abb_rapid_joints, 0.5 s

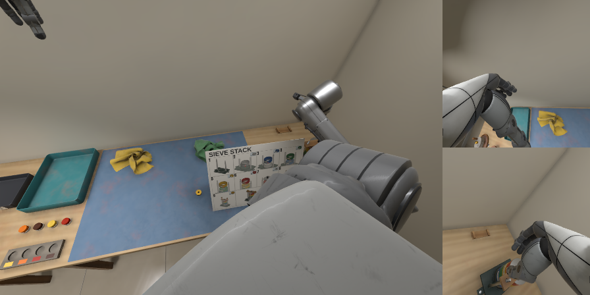R joints -28 42 36 124 17 -101 68, 233 -723 266, -2 -1 -100, 6 -100 0, 34, tips 14 26 134, 25 76 135, 7 76 135, -12 76 132. L joints 106 29 -61 83 71 -97 73, 692 -61 670, 0 0 -100, -100 0 0, 104, tips 9 10 133, 25 -112 135, 6 -113 135, -11 -113 131. Torso joints 891. Base. Head -43 52. Camera 109 -55 783, 45 -43 -79, -69 -73 0
T_ROB_R: MoveAbsJ [-28.3,41.6,35.9,123.7,17.3,-100.8,68.3], vmax, fine, tool0;
T_ROB_R: g_MoveTo 34.0;
T_ROB_R: Set_thumb [14.5,25.6,134.2];
T_ROB_R: Set_index [24.6,75.6,135.3];
T_ROB_R: Set_middle [6.7,76.0,135.3];
T_ROB_R: Set_ring [-11.6,76.3,131.5];
T_ROB_L: MoveAbsJ [106.5,29.3,-61.2,83.2,71.1,-97.5,73.3], vmax, fine, tool0;
T_ROB_L: g_MoveTo 103.7;
T_ROB_L: Set_thumb [8.8,9.9,133.1];
T_ROB_L: Set_index [24.9,-112.4,134.9];
T_ROB_L: Set_middle [6.5,-112.6,135.3];
T_ROB_L: Set_ring [-11.3,-113.2,131.3];
Set_torso [891.0];
Set_base [0.0,0.0,0.0];
Set_head [-43.4,51.6];

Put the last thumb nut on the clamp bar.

T_ROB_R: MoveAbsJ [-25.0,44.5,23.6,128.4,20.0,-91.1,57.4], vmax, fine, tool0;
T_ROB_R: Set_thumb [14.6,25.6,134.2];
T_ROB_R: Set_middle [6.1,75.8,135.4];
T_ROB_R: Set_ring [-11.6,76.0,130.9];
Set_base [-0.2,0.1,0.0];
